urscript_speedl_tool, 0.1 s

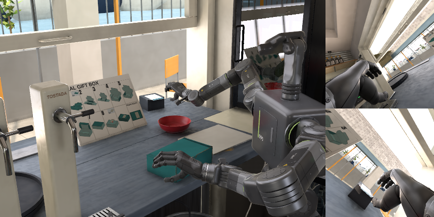R 27 594 2084, -44 56 70, -41 -82 40, 41, tips 15 19 124, 21 75 125, 4 75 125, -12 76 122, -27 77 109. L -12 584 1131, -84 50 19, 49 87 -12, 53, tips 15 -13 124, 21 -81 125, 4 -81 125, -12 -81 122, -28 -83 109. Base. Camera 729, -1 31 95, 100 2 0

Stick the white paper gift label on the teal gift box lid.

speedl(in_tool([0.003, 0.028, 0.164, 0.00, 0.00, 0.00]), a=5) # right
rq_move(145) # right
set_thumb([0.000, 0.000, 0.000]) # right
set_index([0.000, 0.000, 0.000]) # right
set_middle([0.000, 0.000, 0.000]) # right
set_ring([0.000, 0.000, 0.000]) # right
set_little([0.000, 0.000, 0.000]) # right
speedl(in_tool([0.000, 0.000, 0.000, 0.00, 0.00, 0.00]), a=5) # left
rq_move(114) # left
set_thumb([0.000, 0.000, 0.000]) # left
set_index([0.000, 0.000, 0.000]) # left
set_middle([0.000, 0.000, 0.000]) # left
set_ring([0.000, 0.000, 0.000]) # left
set_little([0.000, 0.000, 0.000]) # left
set_base([0.000, 0.000, 0.00])
